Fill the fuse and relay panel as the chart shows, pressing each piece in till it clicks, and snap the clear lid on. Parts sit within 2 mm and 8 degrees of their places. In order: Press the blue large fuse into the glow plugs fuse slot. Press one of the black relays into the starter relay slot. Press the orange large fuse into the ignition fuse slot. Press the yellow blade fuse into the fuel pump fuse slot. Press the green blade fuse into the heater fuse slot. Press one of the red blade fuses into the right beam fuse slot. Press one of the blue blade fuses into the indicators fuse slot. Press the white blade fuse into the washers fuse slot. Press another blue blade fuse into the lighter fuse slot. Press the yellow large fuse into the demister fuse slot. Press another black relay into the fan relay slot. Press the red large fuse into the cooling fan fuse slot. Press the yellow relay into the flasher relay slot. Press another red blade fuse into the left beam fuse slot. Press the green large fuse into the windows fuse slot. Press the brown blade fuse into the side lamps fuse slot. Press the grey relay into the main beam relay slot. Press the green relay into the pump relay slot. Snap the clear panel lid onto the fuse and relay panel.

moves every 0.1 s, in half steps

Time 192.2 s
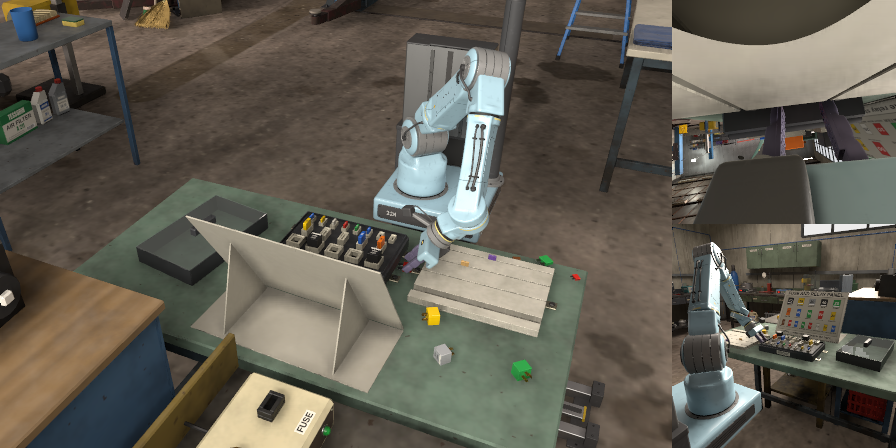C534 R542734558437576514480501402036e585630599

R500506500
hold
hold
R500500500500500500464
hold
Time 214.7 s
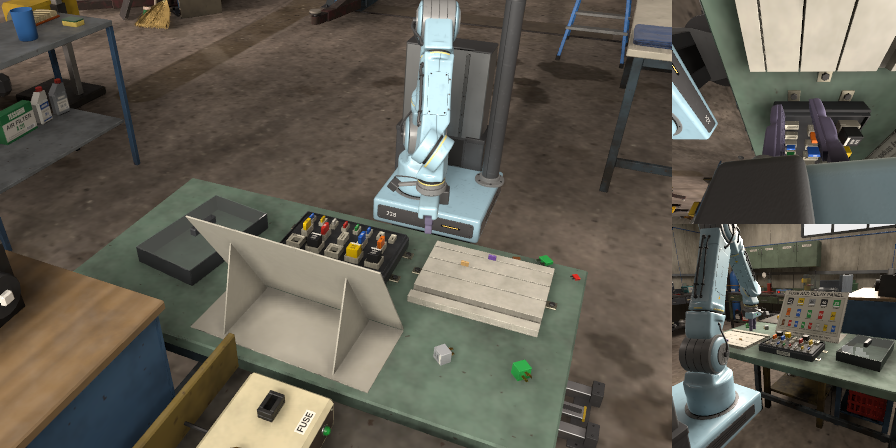C534 R558714566502600500479500402026e561609627

R594506504505492521500
R597506502505492521500
R597508498503494521500
R596508496503494521500e567516482
R596508492503492521500e572520478
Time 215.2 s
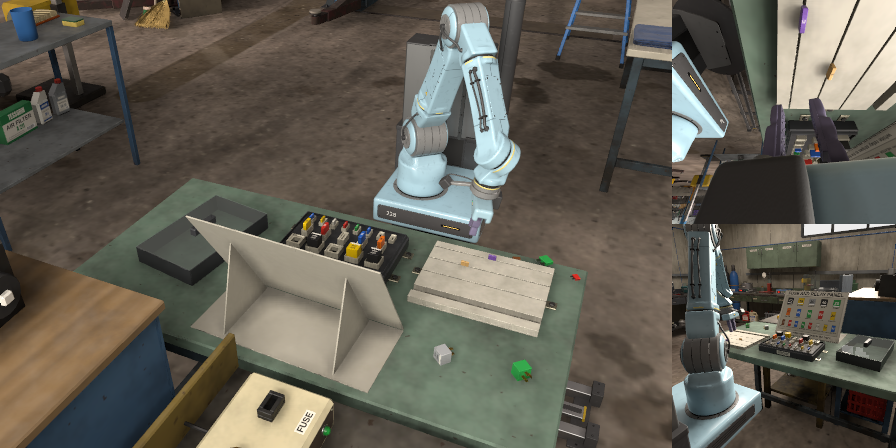C534 R584715566483598503486500401026e578612624

R595510488503492521500
R593512484503492521500
R594512480501492522500
R593512475501492522500
R593514473502490525500
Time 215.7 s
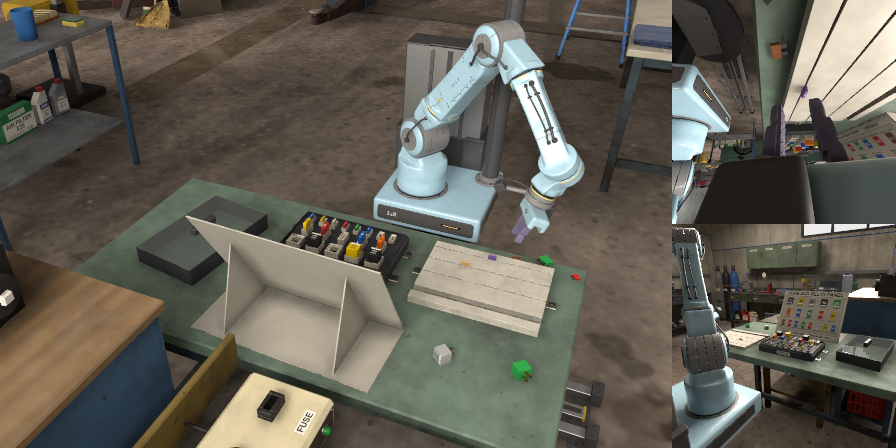C534 R610718561463593503493500400026e597621616

R592518469502490527500
R588520469500488528500
R584522466499488532500
R578524467499488534500
R569526470499486536500
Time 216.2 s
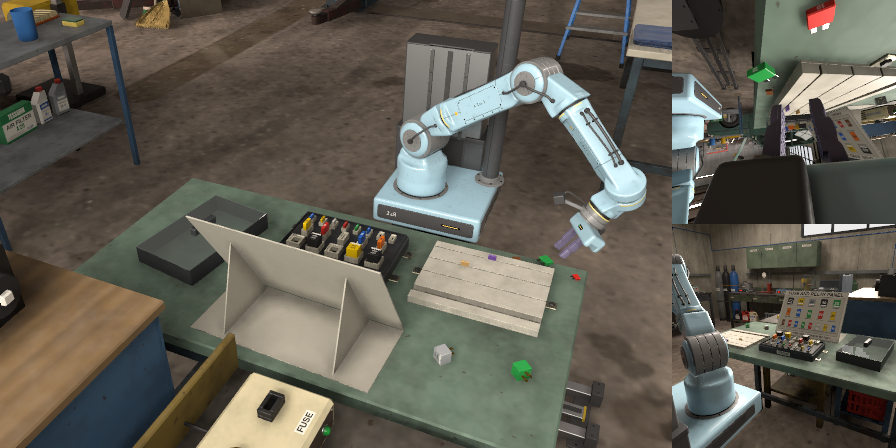C534 R633723552438579498503500400026e622642609

R556526476497486536500
R546528478497488536500
R535524483498490530500
R520516489497492520500
R509506495499494510500
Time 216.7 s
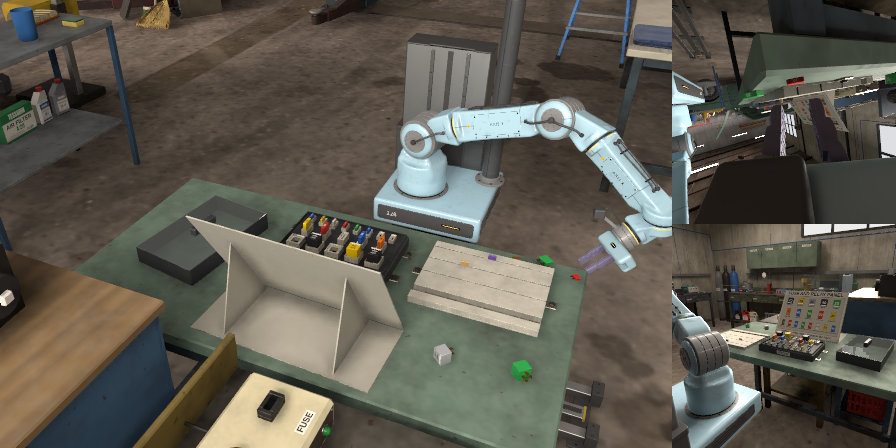C534 R644730547420558489513500401026e638664609

hold
hold
hold
hold
R489512494500502500500
R481524491500504500500
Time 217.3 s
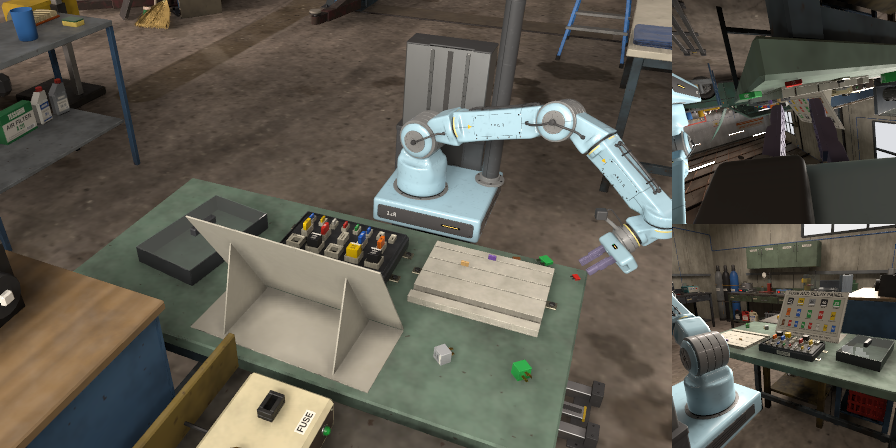C534 R644731547419557489514500401026e639666609

R481526493
R488518498
R496510501
R498506500
hold
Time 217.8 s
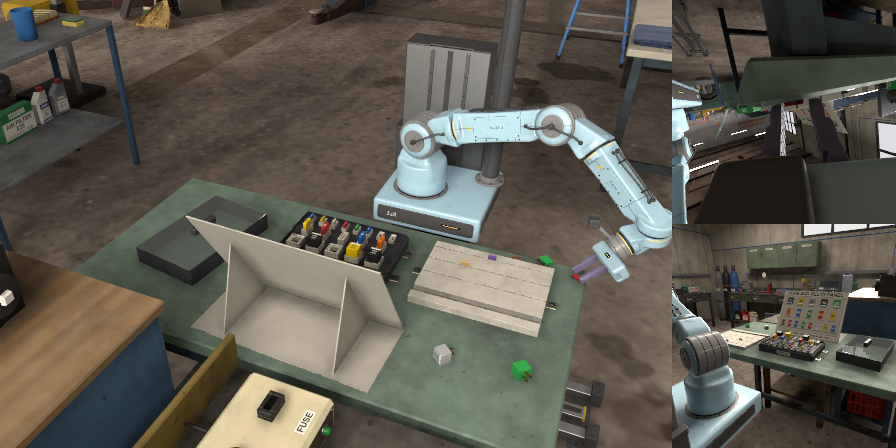C534 R641735546419557490513500401026e638667607

hold
R500500500500500500474
hold
hold
hold
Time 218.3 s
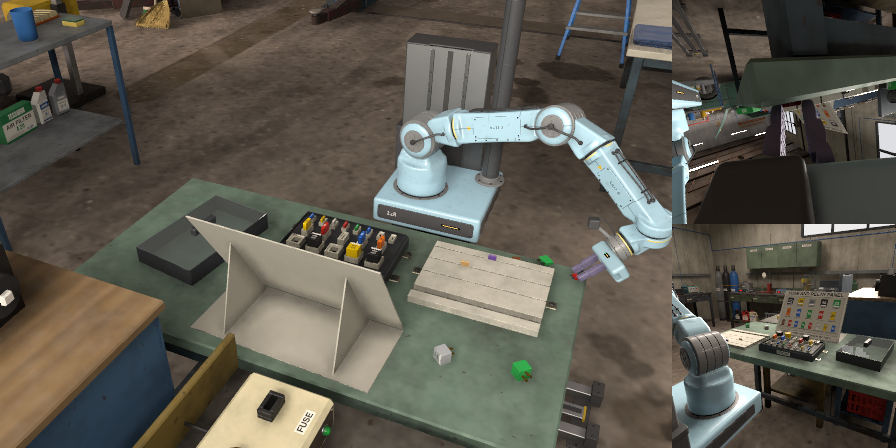C534 R641735546419557490513500401018e638667607

hold
hold
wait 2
R500488500
R498476500500500498500
R488472502502504488500
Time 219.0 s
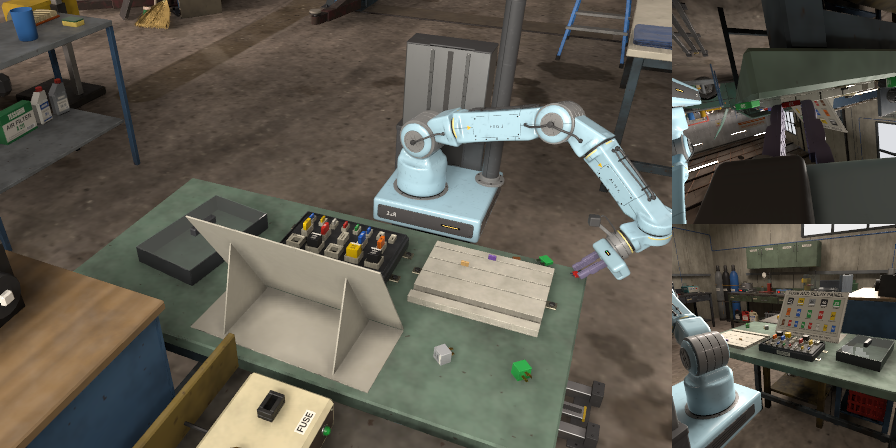C534 R641732546419558490513500401018e637665607

R475474506503508478500
R462470511502512470500
R456470514501512466500
R443472516501514464500
R433472518503514464500
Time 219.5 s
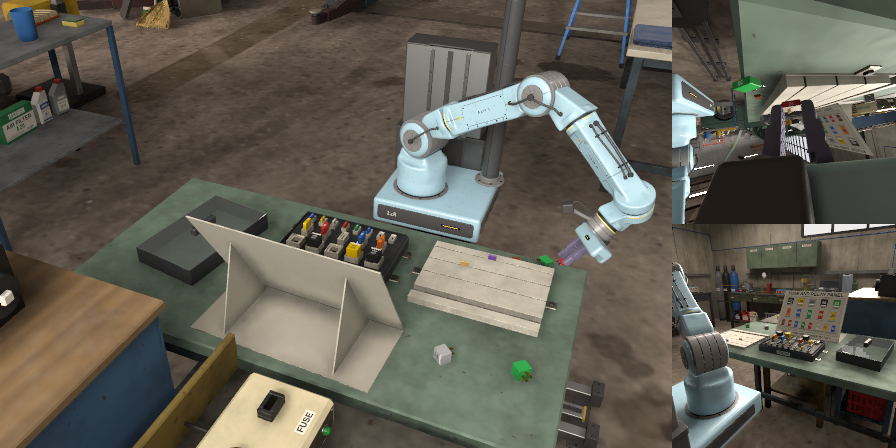C534 R630725549437577498503500400018e621644606

R422474521501512466500e413414515
R418478524499512467500
R415482526498512469500
R412484523500510472500
R410486523500508476500
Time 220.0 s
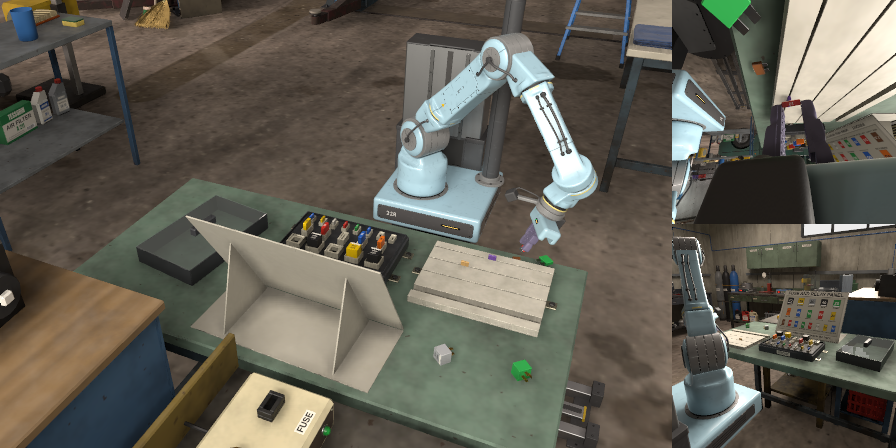C534 R608720555462592503493500400018e597624612

R409488525498508475500
R409490525498510475500
R407492525497510477500
R411494525497508477500
R411496525497508477500
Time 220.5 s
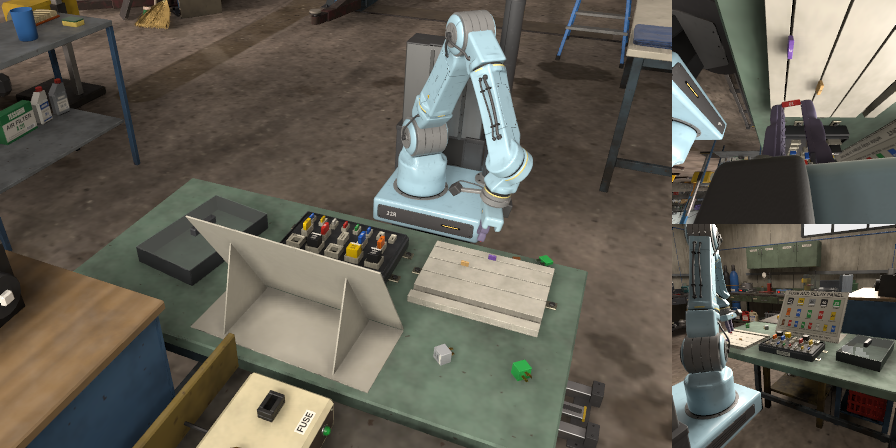C534 R583717562483599503485500401018e576613620

R407496525497508477500
R410496523497508477500
R411496525495508477500
R411498525495508477500
R409500525494510475500
